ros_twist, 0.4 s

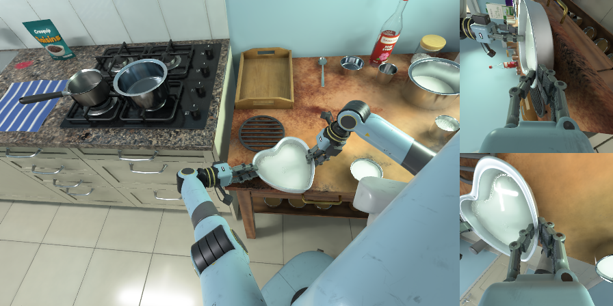R 344 -252 40, 20 28 -94, -56 -75 -35, 3. L 446 -88 50, -31 -89 -34, 10 32 -94, 3. Camera 118 175 792, 49 -27 -83, -63 -77 -12

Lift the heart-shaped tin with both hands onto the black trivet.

right_twist: {linear: {x: 0.002, y: 0.000, z: 0.044}, angular: {x: 0.00, y: 0.00, z: 0.00}}
right_gripper: {position: 0.000}
left_twist: {linear: {x: -0.002, y: 0.001, z: 0.045}, angular: {x: -0.01, y: -0.01, z: 0.00}}
left_gripper: {position: 0.000}
